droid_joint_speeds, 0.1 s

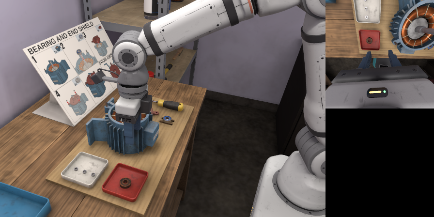R joints -23 17 103 0 61 7, 512 191 163, -1 0 -100, 26 -97 -1, 50. Torso joints 395. Camera 227 622 602, 35 -74 -57, -89 -46 5

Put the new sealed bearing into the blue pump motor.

[0.41, -0.27, -0.07, -0.09, 0.29, -0.93, 0.55, 0.000]
